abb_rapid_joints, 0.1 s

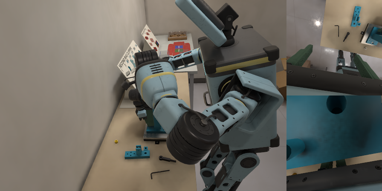R joints 82 19 -89 87 -96 89 68, 412 -60 66, -24 -1 -97, 0 100 -1, 9. L joints 125 59 -84 124 -64 105 -112, 329 259 383, -2 1 -100, -1 -100 -1, 110. Torso joints 500. Base. Camera 223 896 851, 18 -84 -52, -98 -14 -11
T_ROB_R: MoveAbsJ [81.6,19.1,-88.6,87.1,-96.3,89.2,68.2], vmax, fine, tool0;
T_ROB_R: g_MoveTo 9.1;
T_ROB_L: MoveAbsJ [125.0,58.8,-84.1,123.6,-64.3,105.1,-111.9], vmax, fine, tool0;
T_ROB_L: g_MoveTo 110.0;
Set_torso [500.1];
Set_base [0.0,0.0,0.0];

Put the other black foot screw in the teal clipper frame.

T_ROB_R: MoveAbsJ [81.5,19.1,-88.7,87.0,-96.4,89.0,68.2], vmax, fine, tool0;
T_ROB_R: g_MoveTo 24.1;
T_ROB_L: MoveAbsJ [125.1,58.8,-84.1,123.6,-64.3,105.2,-111.8], vmax, fine, tool0;
Set_base [-0.1,0.0,0.0];
